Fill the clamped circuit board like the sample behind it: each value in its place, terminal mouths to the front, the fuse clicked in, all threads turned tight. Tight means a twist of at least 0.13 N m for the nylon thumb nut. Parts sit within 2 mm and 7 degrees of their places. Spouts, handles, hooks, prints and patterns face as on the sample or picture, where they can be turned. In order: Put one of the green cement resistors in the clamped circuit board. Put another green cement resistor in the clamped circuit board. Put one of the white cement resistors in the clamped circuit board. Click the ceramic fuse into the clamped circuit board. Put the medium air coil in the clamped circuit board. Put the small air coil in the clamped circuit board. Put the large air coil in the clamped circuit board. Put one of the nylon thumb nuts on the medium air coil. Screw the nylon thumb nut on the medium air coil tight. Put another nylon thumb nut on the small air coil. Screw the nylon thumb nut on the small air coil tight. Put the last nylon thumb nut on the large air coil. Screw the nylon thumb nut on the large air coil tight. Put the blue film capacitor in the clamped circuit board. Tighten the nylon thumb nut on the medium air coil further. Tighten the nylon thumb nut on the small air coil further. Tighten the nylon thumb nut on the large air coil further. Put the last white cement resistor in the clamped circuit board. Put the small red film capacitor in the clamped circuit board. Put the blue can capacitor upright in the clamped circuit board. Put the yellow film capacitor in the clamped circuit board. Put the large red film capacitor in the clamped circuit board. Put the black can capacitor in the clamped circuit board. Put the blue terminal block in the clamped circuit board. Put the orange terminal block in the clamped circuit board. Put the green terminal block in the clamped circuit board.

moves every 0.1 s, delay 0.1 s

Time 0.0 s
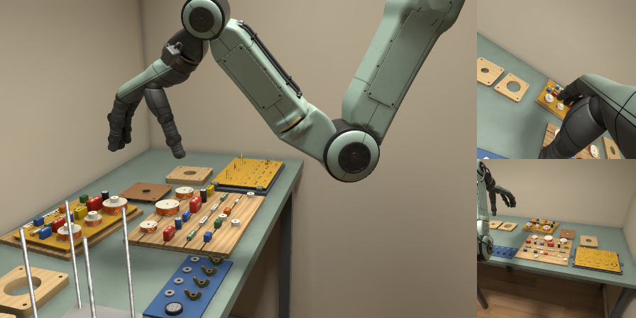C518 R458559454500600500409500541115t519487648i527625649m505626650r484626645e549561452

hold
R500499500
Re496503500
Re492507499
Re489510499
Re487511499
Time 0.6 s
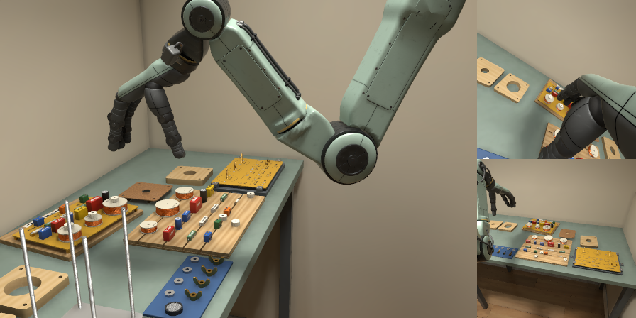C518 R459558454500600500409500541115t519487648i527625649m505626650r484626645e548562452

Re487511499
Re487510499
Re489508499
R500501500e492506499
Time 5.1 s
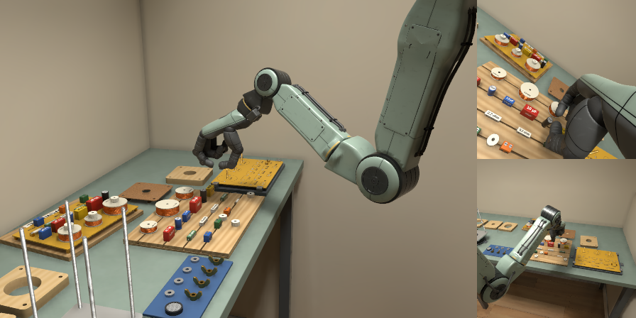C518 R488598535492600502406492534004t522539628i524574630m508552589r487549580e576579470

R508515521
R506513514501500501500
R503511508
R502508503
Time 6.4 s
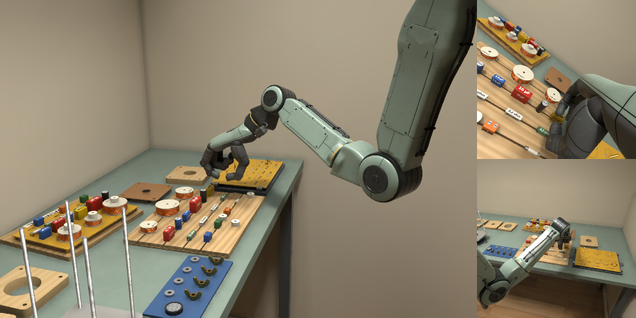C518 R490609542491600503406490533005t522539628i524574631m508552589r487549580e577579470

R500504500
hold
hold
hold
R500505500500501500500
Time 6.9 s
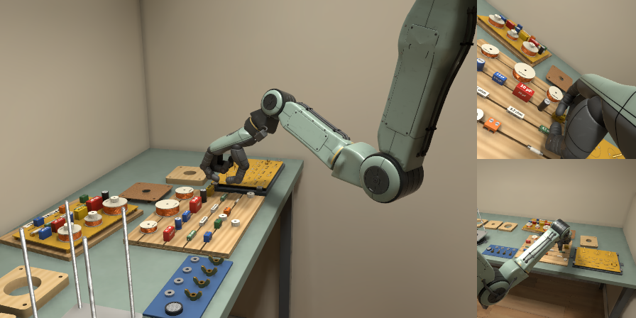C518 R490610542491599503406490533005t522539628i524574631m508552589r487549580e577580470

R500511500
R500516500
R500518500500500501500
R500518500
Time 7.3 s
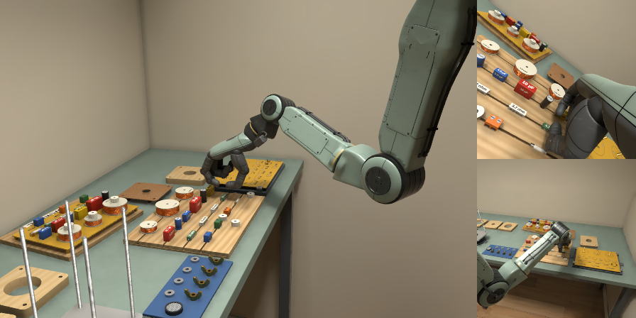C518 R490615542491599503406490534005t522539628i524574631m508552589r487549580e579580469

R500516500
R500513500
R500508500
R500504499
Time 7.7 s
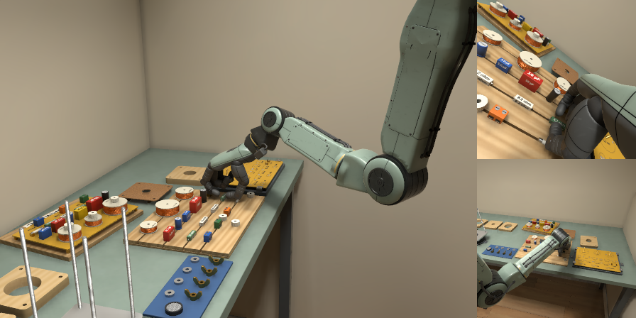C518 R490622542490599503406489534005t522539628i524574631m508552589r487549580e579580468

hold
hold
hold
hold
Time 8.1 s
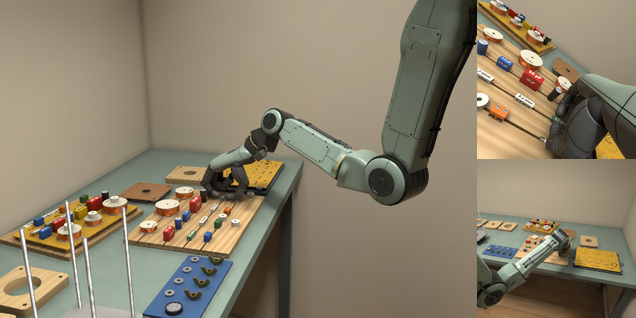C518 R490622542490599503406490534005t522539628i524574631m508552589r487549580e579580468

Rt500502501i500499500
Rt500506501i500495500
hold
Ri500495500
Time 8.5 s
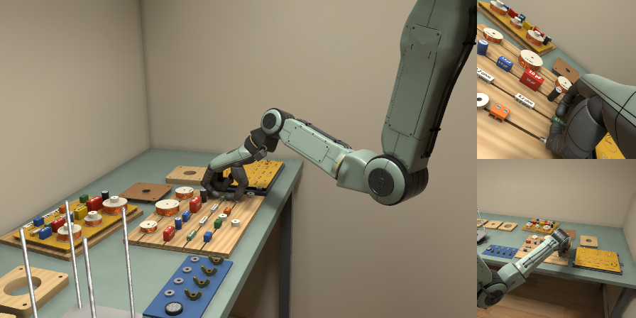C518 R490622542490599503406490534000t522542629i524571631m508552589r487549580e579580468

Rt500498500i500499500
R501502500t501500498i501498498m500500499r500500499
Rt501502498i501497498m500500496r500500496
hold
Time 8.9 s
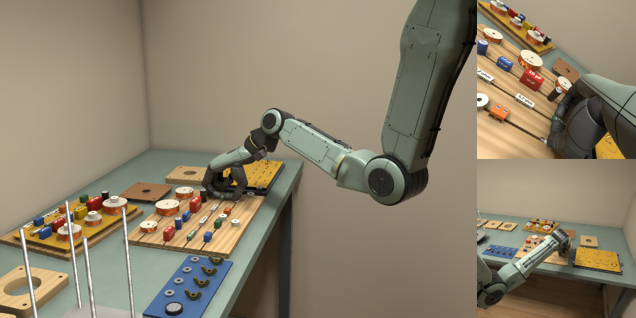C518 R490622542490599503406490534000t522543628i524570631m508552589r487549580e579580468

Ri500497499m500500496r500500496
Rm500500496r500500497
Rm500500496r500500497
Rm500500496r500500497
